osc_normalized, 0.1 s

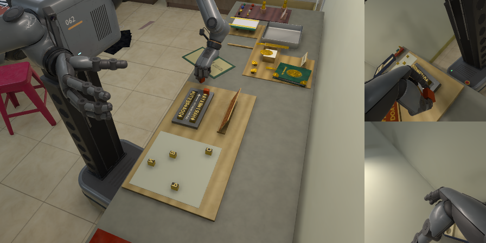R 514 -279 522, 89 43 -12, 44 -90 4, 96, tips 17 -13 122, 29 106 123, 6 107 125, -18 107 121. L 382 317 81, 0 0 -100, 7 100 0, 9, tips 16 -28 124, 25 -62 125, 6 -44 69, -13 -41 62. Camera 864 -556 849, -39 56 -73, 85 53 -5

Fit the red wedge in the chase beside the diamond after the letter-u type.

[0.000, 0.000, 0.000, 0.000, 0.000, 0.000, -1.00, 0.000, 0.000, 0.000, 0.000, 0.000, 0.000, 0.000, 0.000, 0.000, 0.000, 0.000, 0.000, -0.002, -0.023, 0.019, -0.003, 0.004, -0.111, 1.00, 0.000, 0.000, 0.000, 0.000, 0.000, 0.000, 0.000, 0.000, 0.000, 0.000, 0.000, 0.000]
